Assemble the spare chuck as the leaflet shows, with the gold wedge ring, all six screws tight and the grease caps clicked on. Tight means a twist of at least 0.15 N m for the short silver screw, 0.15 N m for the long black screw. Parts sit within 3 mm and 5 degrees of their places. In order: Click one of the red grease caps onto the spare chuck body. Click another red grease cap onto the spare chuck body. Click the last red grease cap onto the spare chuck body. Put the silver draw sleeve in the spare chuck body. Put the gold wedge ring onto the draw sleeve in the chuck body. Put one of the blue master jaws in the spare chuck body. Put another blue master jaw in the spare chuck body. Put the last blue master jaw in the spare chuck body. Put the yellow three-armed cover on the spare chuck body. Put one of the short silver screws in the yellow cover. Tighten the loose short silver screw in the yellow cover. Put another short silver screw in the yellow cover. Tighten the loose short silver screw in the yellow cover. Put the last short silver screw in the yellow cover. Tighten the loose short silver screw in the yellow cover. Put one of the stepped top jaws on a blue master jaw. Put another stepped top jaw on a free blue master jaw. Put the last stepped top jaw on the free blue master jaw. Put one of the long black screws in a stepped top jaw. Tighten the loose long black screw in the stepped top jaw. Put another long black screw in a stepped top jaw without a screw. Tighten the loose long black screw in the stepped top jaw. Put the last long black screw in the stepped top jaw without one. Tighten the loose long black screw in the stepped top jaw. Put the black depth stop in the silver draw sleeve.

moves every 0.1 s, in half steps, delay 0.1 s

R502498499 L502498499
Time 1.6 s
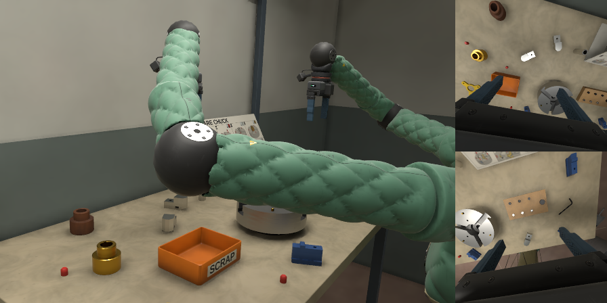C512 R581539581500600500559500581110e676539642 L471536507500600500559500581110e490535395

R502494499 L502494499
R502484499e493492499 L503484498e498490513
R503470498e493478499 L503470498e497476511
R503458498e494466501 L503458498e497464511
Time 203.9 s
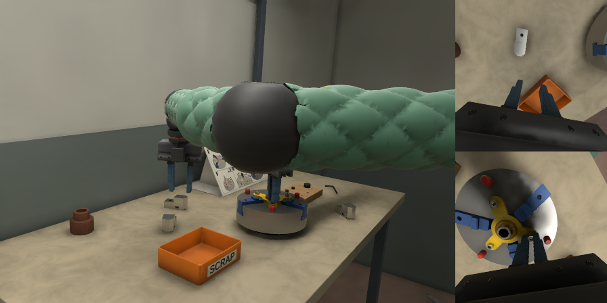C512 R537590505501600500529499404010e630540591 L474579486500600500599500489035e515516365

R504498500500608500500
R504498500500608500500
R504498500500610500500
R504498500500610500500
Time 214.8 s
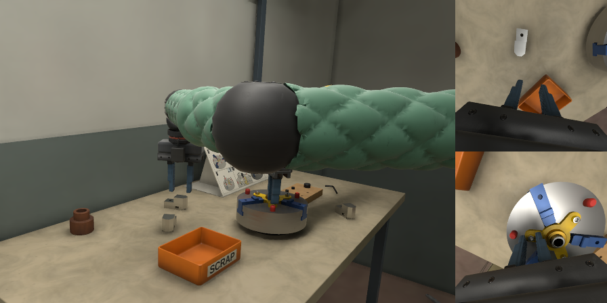C512 R537590505499600500468500595019e629527592 L474579486500600500599500489035e515516365

R504498500500472500500
hold
R504498500500500500500
hold
hold
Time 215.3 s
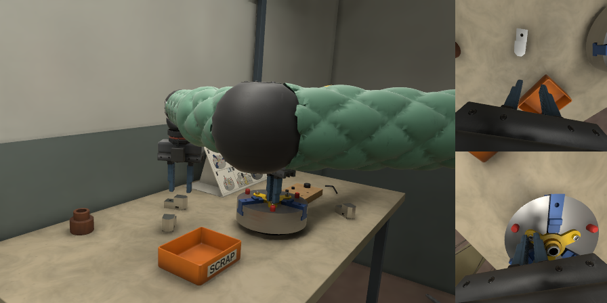C512 R537590505499600500439500579011e629527592 L474579486500600500599500489035e515516365

R504498500500546500500
R504498500500592500500
R504498500500608500500
R504498500500608500500
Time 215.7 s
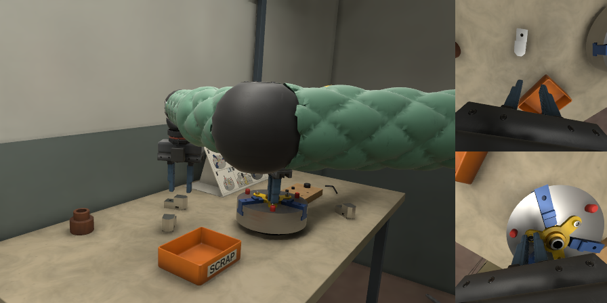C512 R537590505499600500477500597011e629528592 L474579486500600500599500489035e515516365

R504498500500612500500
R504498500500610500500
R504498500500610500500
R504498500500610500500
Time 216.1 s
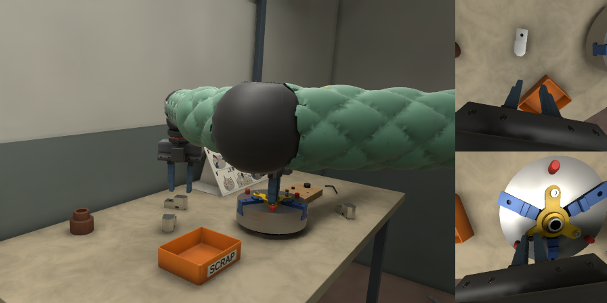C512 R537590505499600501556500583011e630530592 L474579486500600500599500489035e515516365

R504498500500610500500
R504498500499612498500
R504498500499610498500
R504498500500612500500
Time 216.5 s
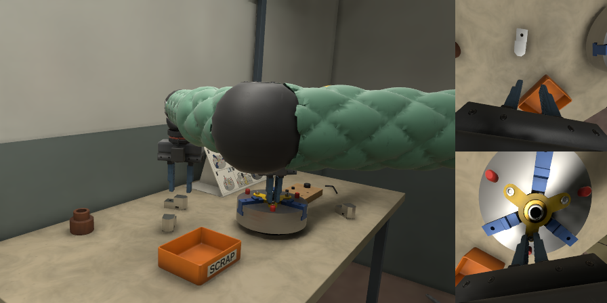C512 R537590505500600500599500516011e630533592 L474579486500600500599500489035e515516365

R504498500500610500500
R504498500500608500500
R504498500500608500500
R504498500500612500500
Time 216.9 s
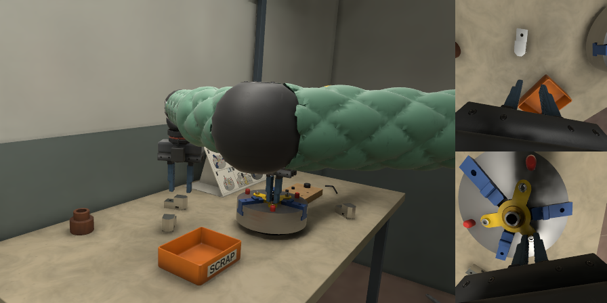C512 R537591505500600500579500439011e630537591 L474579486500600500599500489035e515516365

R504498500500608500500
R504498500500610500500
R504498500500608500500
R504498500500608500500
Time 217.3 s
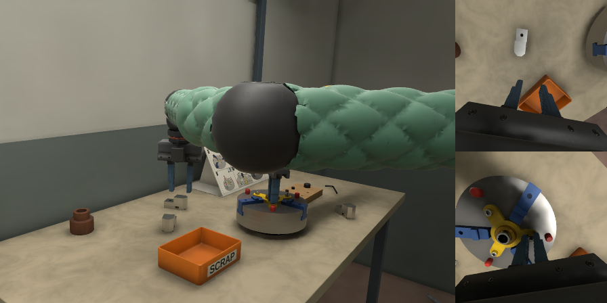C512 R537591505500600500509500400011e630541591 L474579486500600500599500489035e515516365

R504498500499610498500
R504498500499610498500
R504498500500608500500
R504498500500610500500
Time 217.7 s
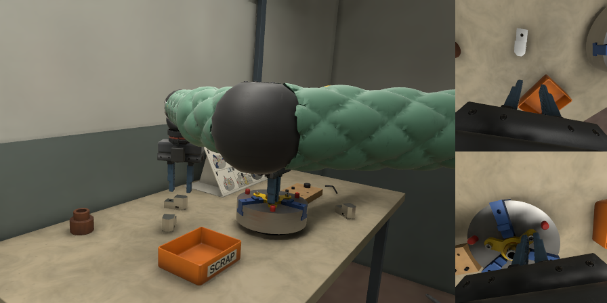C512 R537591505500600500434500425011e631546590 L474579486500600500599500489035e515516365

R504498500500608500500
R504498500500610500500
R504498500500612500500
R504498500500610500500
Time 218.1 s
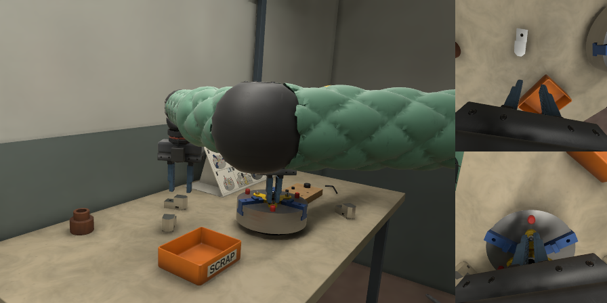C512 R537591505500600500400500496011e631551588 L474579486500600500599500489035e515516365

R504498500500588500515
R504498500500546500509
hold
hold
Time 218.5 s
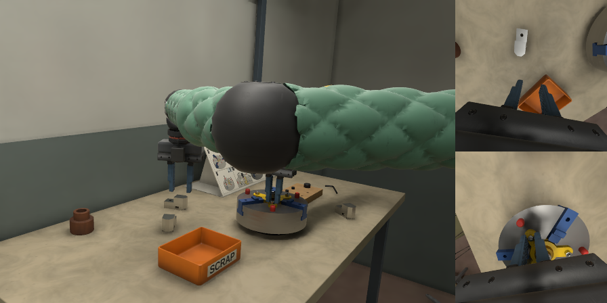C512 R537591505500600500411500546024e632556587 L474579486500600500599500489035e515516365

R503496501500478500500
R502496499500434500500
R502496499498400501500
R503496501498388501500
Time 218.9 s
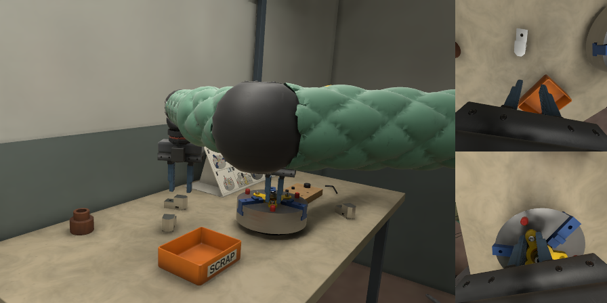C512 R537591505500600500401500515020e631555587 L474579486500600500599500489035e515516365

R504496502500390500500
R503496501500390500500
R503498501500386500500
R503496501498386501500
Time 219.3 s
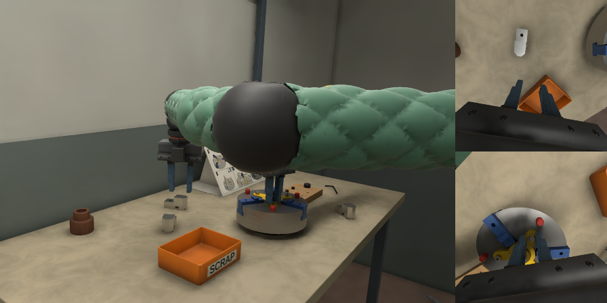C512 R537591505500600500422500437020e631548589 L474579486500600500599500489035e515516365

R504496500498386501500
R502496499501390502500
R502498499500388500500
R503496501500386500500
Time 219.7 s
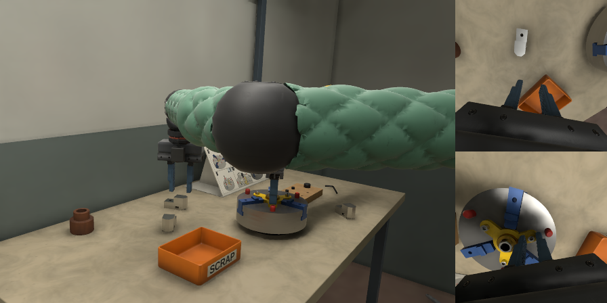C512 R537591505500600500496500400020e630543590 L474579486500600500599500489035e515516365

R503496501498386501500
R504498500500386500500
R503496501500386500500
R502494499500386500500
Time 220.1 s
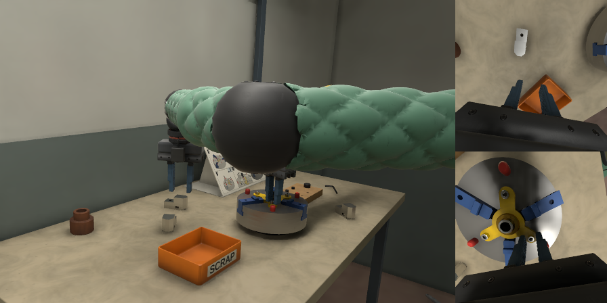C512 R537591505501600501572500431020e630538591 L474579486500600500599500489035e515516365

R503498501500388500500
R504498500498392501500
R503496501498392501500
R503496501500392500500
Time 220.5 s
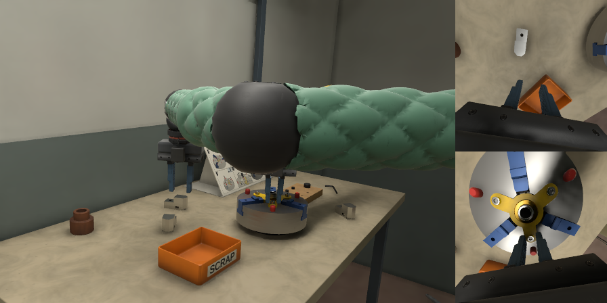C512 R537591505500600500600500507020e630534592 L474579486500600500599500489035e515516365

R503496501500394500500
R502496499500396500500
R502496499500404500480
R504498500500440500500
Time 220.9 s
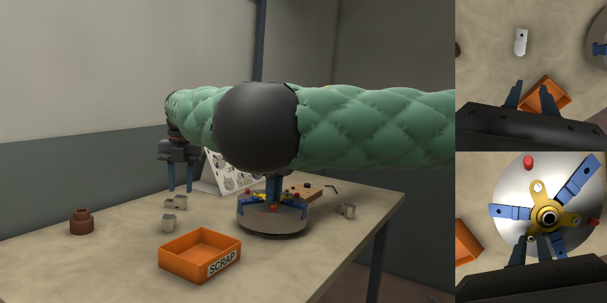C512 R537591505500600500565500576020e629531592 L474579486500600500599500489035e515516365

R504498500
R503496501500498500500
hold
hold
R503496501500510500500
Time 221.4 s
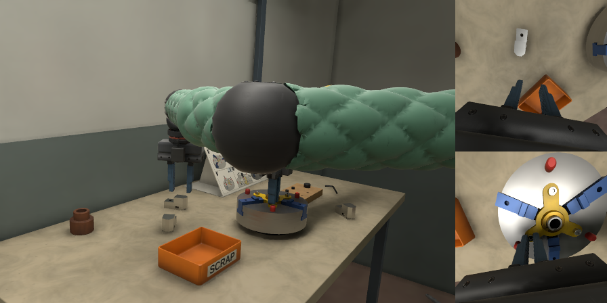C512 R537591505500600500551500586010e629530592 L474579486500600500599500489035e515516365

R503496501500550500500
R503496501500590500500
R503496501500608500500
R503496501500610500500
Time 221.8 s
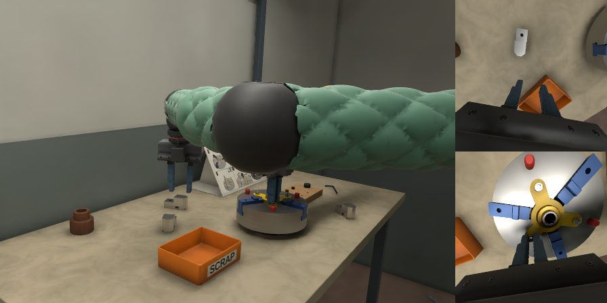C512 R537591505500600500578500563010e629532592 L474579486500600500599500489035e515516365

R503496501500610500500
R503496501500608500500
R504496502500610500500
R505496501500608500500
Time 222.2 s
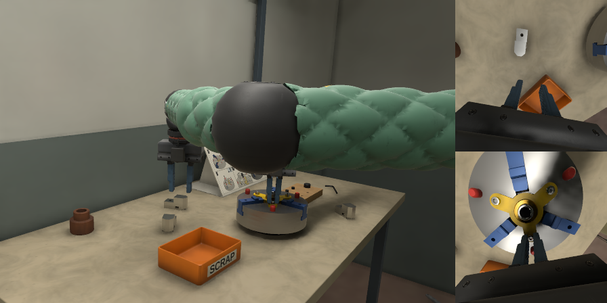C512 R537591505500600500599500485010e630535591 L474579486500600500599500489035e515516365

R505496501502608499500
R505496501502610499500
R504496500500610500500
R504496500500610500500
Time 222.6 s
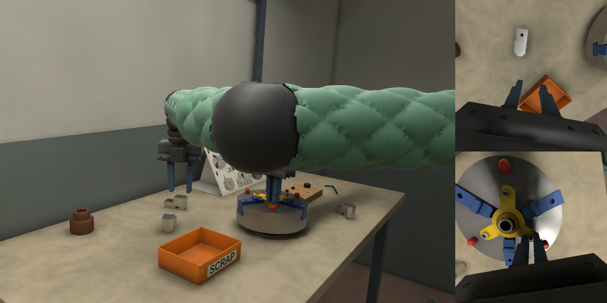C512 R537591505500600500557500418010e630539591 L474579486500600500599500489035e515516365

R504496500500608500500
R504496500500610500500
R506496499500610500500
R506496499500608500500
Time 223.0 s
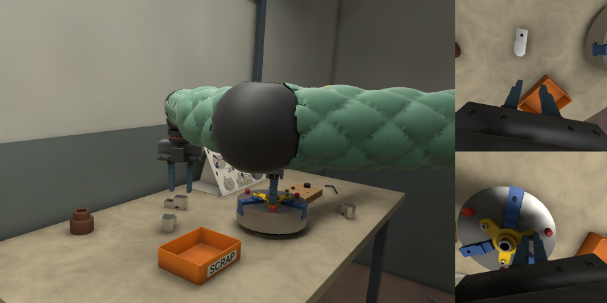C512 R537591505500600500477500403010e631543591 L474579486500600500599500489035e515516365

R506496499499612498500
R504496500499612498500
R503496501500612500500
R503496501500602500500
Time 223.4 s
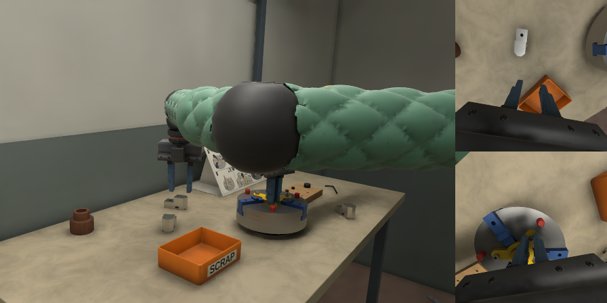C512 R537591505500600499414500449012e631548589 L474579486500600500599500489035e515516365

R503496501500560500500
R504496500500520500500
hold
hold
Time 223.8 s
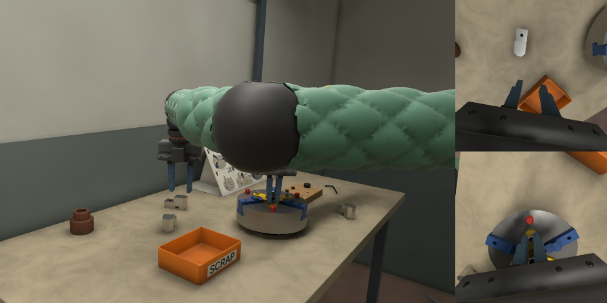C512 R537591505500600500400500496011e631552588 L474579486500600500599500489035e515516365

R504496500500528500500
R504496500500556500500
R503496501500568500500
R503498501500568500500
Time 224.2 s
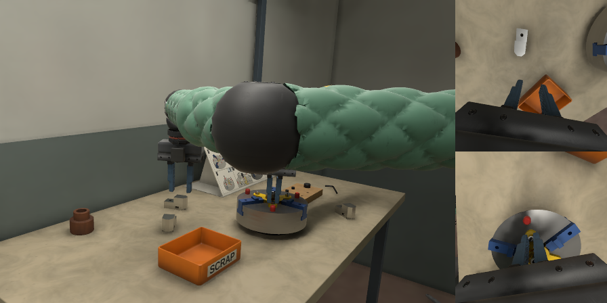C512 R537591505500600500401500515011e631553588 L474579486500600500599500489035e515516365

R504498500500544500500
hold
hold
R504498500500502500514
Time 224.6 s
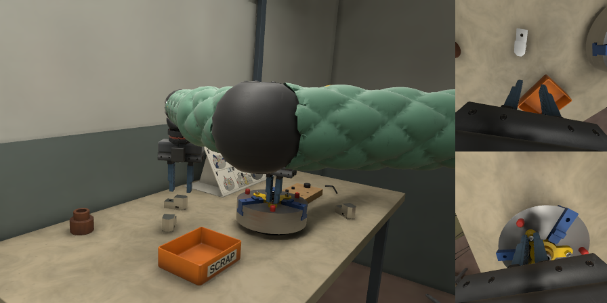C512 R537591505500600500411500545012e632556587 L474579486500600500599500489035e515516365

R504498500500502500508
hold
hold
hold
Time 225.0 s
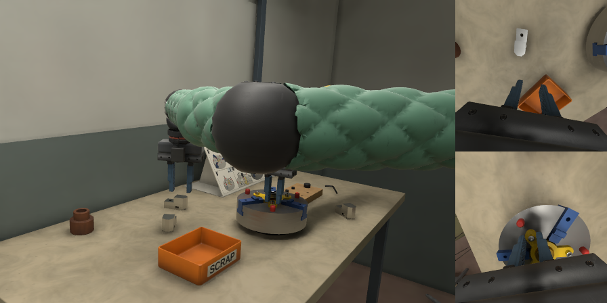C512 R537591505500600500411500546020e632556587 L474579486500600500599500489035e515516365

hold
R503482501 L497504511500498500503
R506468503 L491512524500496500510
R525460520500498500504 L480526546500494500500
R550460539500498500503 L471542562501490502506
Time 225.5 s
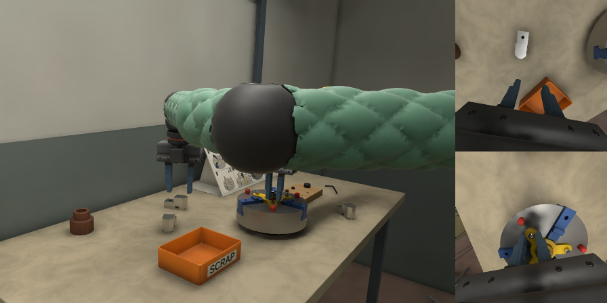C512 R538588505500600500411500546020e631554588 L472581488501600500600500491045e514517368

R573462560 L468554569499490503500
R590466569500500500504e576476565 L470556561499490503500e494530591
R597472574500498500500e586472566 L483546539
R598474571500498500503e592480560 L493528516
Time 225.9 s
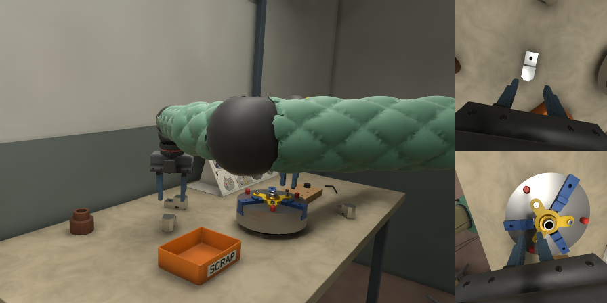C512 R552581517500600500411500545023e644550599 L465592502500600500600500498051e512522384

R599478573 L498512504
R596482572499498498500 L501500502500498500504
R599486577 L503498501500498500500
R598486580499498498503 L503498501
